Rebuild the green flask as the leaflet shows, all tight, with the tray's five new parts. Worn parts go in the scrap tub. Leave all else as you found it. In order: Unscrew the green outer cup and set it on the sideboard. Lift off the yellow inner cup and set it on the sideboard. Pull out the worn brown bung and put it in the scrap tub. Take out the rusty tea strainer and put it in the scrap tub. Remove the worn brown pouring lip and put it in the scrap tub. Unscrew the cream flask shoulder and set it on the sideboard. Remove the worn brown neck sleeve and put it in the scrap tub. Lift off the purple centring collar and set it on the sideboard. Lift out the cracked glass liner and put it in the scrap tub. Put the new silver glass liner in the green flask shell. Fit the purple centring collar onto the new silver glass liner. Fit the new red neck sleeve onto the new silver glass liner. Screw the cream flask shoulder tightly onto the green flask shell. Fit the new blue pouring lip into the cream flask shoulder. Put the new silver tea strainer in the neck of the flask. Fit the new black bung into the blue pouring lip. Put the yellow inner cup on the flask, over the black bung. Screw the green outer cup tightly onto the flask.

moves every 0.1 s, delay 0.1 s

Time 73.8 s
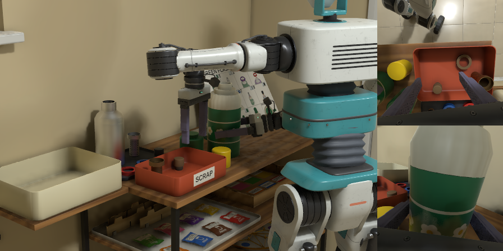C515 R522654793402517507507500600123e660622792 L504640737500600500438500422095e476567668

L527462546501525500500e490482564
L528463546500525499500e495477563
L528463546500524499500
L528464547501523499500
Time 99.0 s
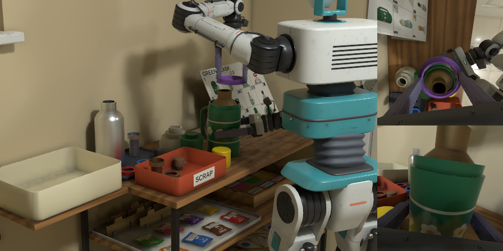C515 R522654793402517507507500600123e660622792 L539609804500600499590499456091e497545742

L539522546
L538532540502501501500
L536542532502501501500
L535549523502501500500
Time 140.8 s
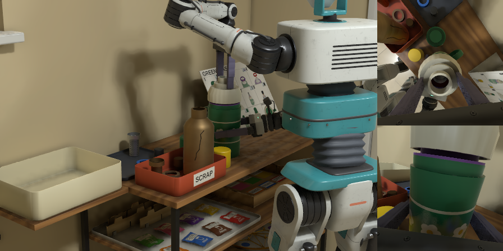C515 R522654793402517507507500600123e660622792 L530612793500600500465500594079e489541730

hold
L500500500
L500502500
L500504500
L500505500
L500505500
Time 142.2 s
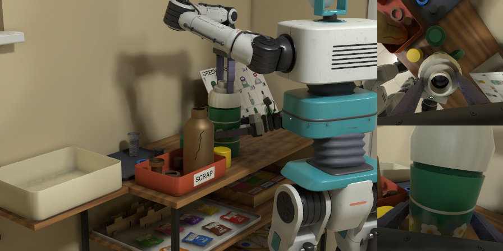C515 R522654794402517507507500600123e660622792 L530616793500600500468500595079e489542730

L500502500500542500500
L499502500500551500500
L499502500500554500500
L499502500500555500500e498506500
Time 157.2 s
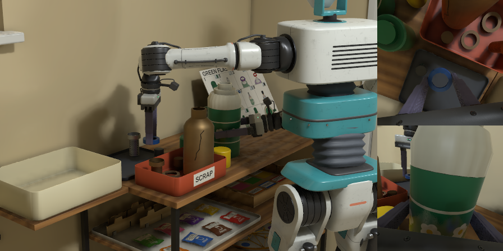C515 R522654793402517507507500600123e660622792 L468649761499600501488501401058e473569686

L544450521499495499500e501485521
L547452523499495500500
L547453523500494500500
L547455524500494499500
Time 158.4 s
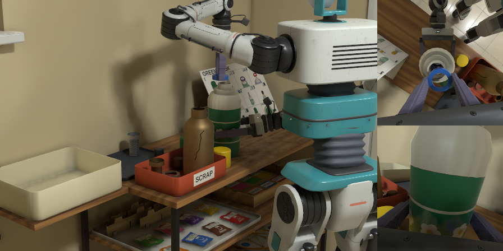C515 R522654793402517507507500600123e660622792 L529606792499600500510500400058e487550731

L505507502
hold
hold
L500500500
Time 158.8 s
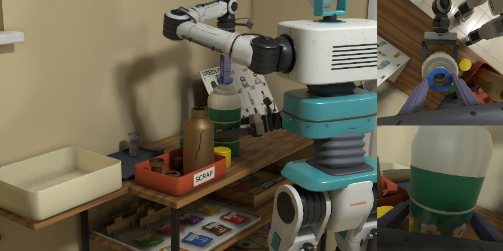C515 R522654793402517507507500600123e660622792 L530608793500600500510500400058e487551732

hold
hold
L500501500
L500502500499500500500
L500505500
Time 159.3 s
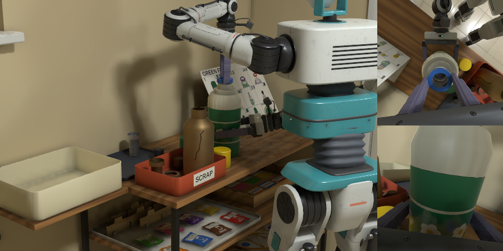C515 R522654793402517507507500600123e660622792 L530608793500600500510500400058e487551732

L500506499
L500504499
hold
hold
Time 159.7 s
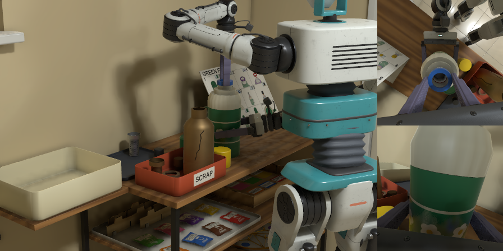C515 R522654793402517507507500600123e660622792 L530610793500600499510499400058e487552732

L501502500
L501504500
L500506500
L500506500
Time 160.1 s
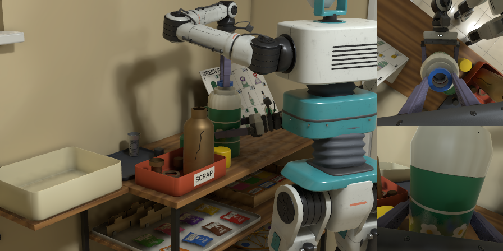C515 R522654793402517507507500600123e660622792 L530611793500600500510500400058e487552732

L500509500
L500511500
hold
hold
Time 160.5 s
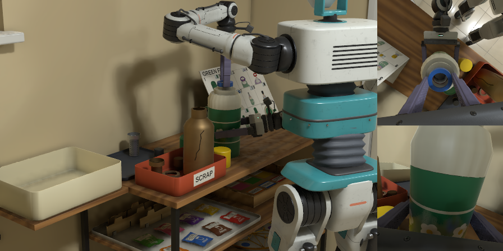C515 R522654793402517507507500600123e660622792 L530611793499600500510500400058e487552732

L500507500
L500503500
L500500500
L500498500
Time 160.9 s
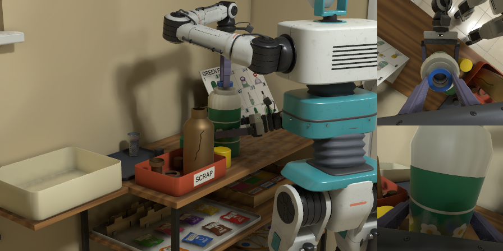C515 R522654793402517507507500600123e660622792 L530611793500600500510500400058e487553732

L500497500
hold
hold
L501498499500500501514
hold
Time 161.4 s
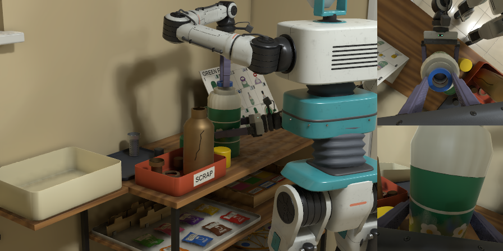C515 R522654793402517507507500600123e660622792 L530611793500600500510500401058e487552732

L500498499500500500500
hold
L500499500
hold
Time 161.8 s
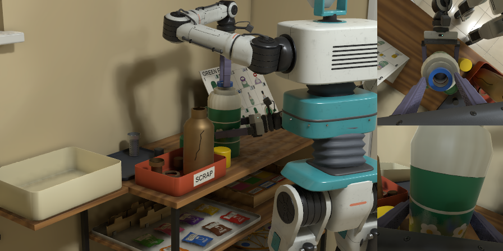C515 R522654793402517506507500600123e660622792 L530611793499600500510500401072e487552732

L500499500
L500494499
L499489499500499500500
L490490498500495500500
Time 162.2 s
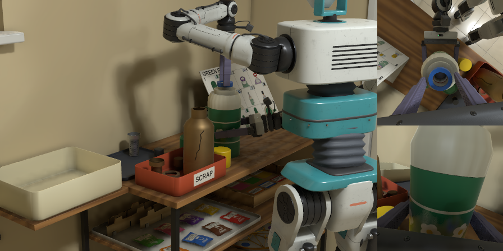C515 R522654793402517507507500600123e660622792 L530609793499600500510500401072e487551732

L478495496500489500500
L461505493500479500500e486502477
L449515491500470500500e483506471
L444523490500463500500e483512470
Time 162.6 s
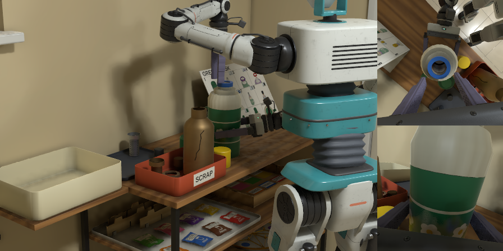C515 R522654793402517507507500600123e660622792 L517609791499600500533500406072e482552723

L443527491500458500500e486513473
L444529492500455501500
L445530492500453501500
L445531493501452501500
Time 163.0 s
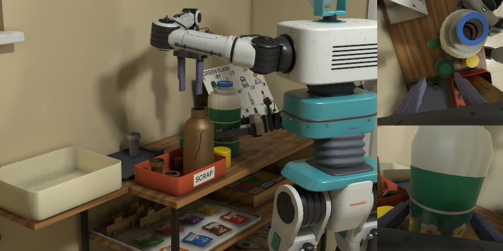C515 R522654793402517507507500600123e660622792 L495619788500600499578499438072e478557715

L445531494501452501500
L446532495500453501500e498509496
L445532496500455501500
L446532497501459501500
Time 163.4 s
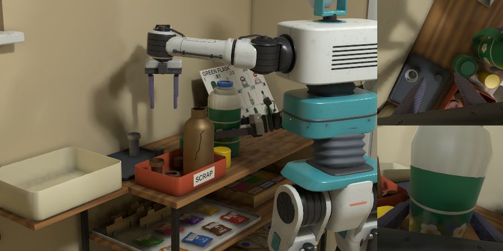C515 R522654793402517507507500600123e660622792 L468635785500600499599500514072e476564710

L449534498501463501500
L460534499500470501500
L473531500500479501500
L487519501501489501500
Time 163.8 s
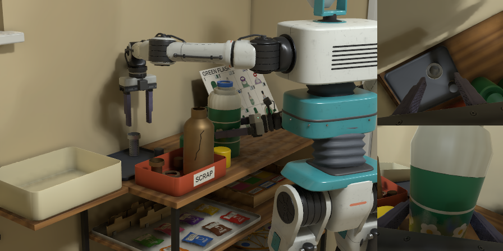C515 R522654793402517507507500600123e660622792 L449650783501600499579500561072e477571716

hold
hold
L501499501
hold
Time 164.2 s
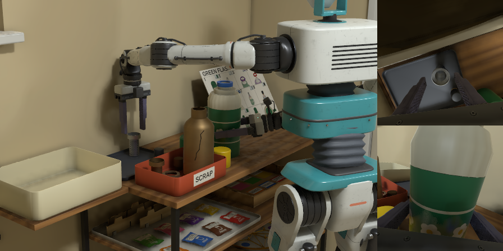C515 R522654793402517507507500600123e660622792 L447653783500600500576500566072e477572716

hold
L500508500
L501515501
L501514501
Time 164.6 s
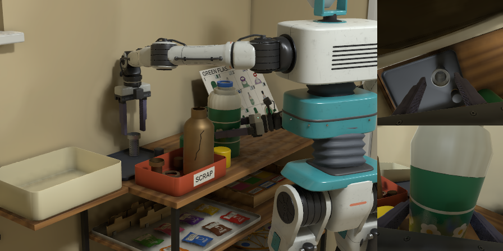C515 R522654793402517507507500600123e660622792 L447656784500600500576500565072e478573717

L501509501
L500504500
hold
hold
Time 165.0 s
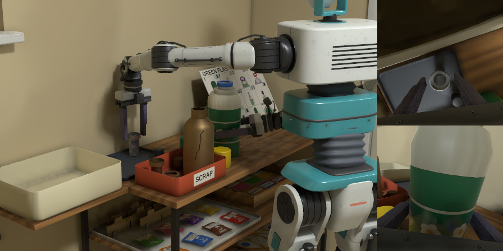C515 R522654793402517507507500600123e660622792 L447659784500600500576500565072e478574718

hold
hold
L500499500500500500460
L500499500500500500460
L500500500500500500460
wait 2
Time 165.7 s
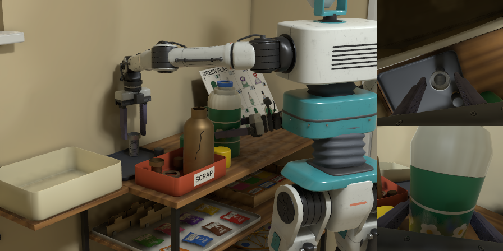C515 R522654793402517507507500600123e660622792 L447659784500600500576500565061e478574718

L500499500500500500460
L501499500500500500490
L501499500500500500490
L500496499500500500490
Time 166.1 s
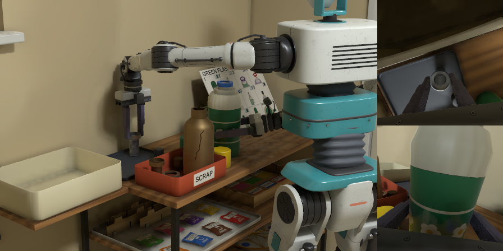C515 R522654793402517507507500600123e660622792 L447659784500600500576500565048e478574718

L499489499
L505476500500501500500e497486495
L514460502500504500500e495477491
L526451503500507500500
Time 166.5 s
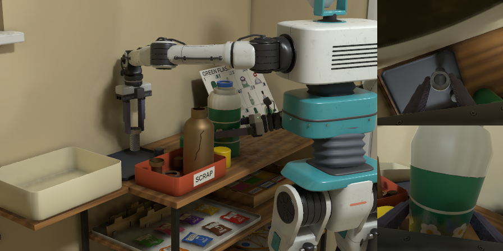C515 R522654793402517507507500600123e660622792 L448651784500600500577500564048e477571716

L536450503500508500500
L542452504499509499500
L545454505499510499500
L546454506499511499500
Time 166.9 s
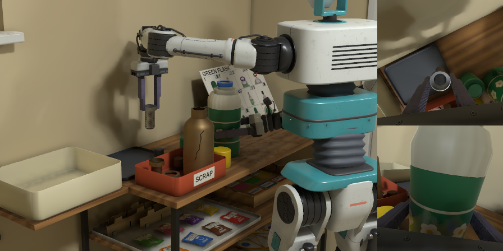C515 R522654793402517507507500600123e660622792 L464630786499600500584500554048e476562711

L547455506499511499500
L548456506500512499500e506479510
L548457506500512499500
L549458506500512499500
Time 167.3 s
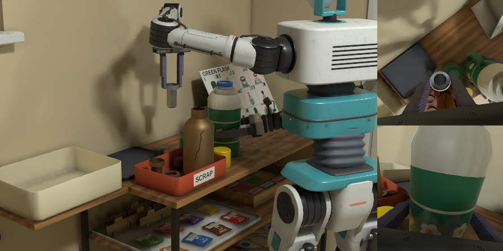C515 R522654793402517507507500600123e660622792 L487608789499600501593500537048e478552715

L550459507499511500500
L552461506499511500500
L553464506500510499500
L554472505500509499500e517481520
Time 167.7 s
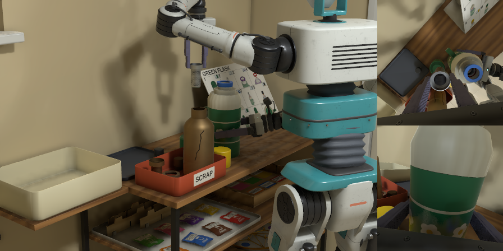C515 R522654793402517507507500600123e660622792 L506593791499600500597501523048e482546721

L556482505500508500500e519483522
L547495504500506500500e515491519
L530506502500504499500e508499512
L515510501
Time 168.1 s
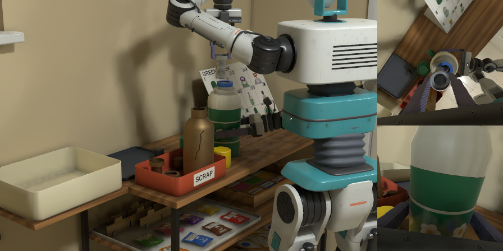C515 R522654793402517507507500600123e660622792 L528588793499600500599501512048e491540731

hold
hold
hold
L500501499
L500502499
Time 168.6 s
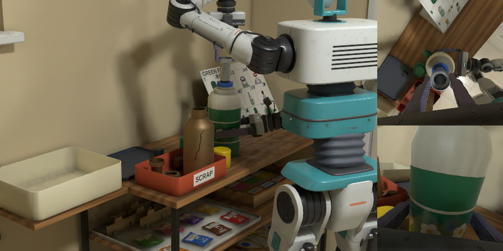C515 R522654793402517507507500600123e660622792 L530589793500600500599500511048e491541732

L500504500
L500505500
L500504500
hold
